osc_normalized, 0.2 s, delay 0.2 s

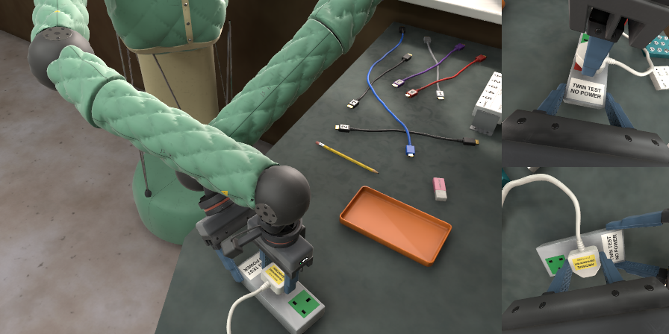R 995 129 56, 0 0 -100, -88 -48 0, 49. L 942 94 26, 62 36 -70, 50 -87 0, 69. Camera 1445 14 769, -71 11 -69, 18 98 -3

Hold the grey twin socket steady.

[0.000, -0.001, -0.038, 0.000, 0.000, 0.000, 0.29, 0.000, 0.000, 0.000, 0.000, 0.000, 0.000, -0.08]
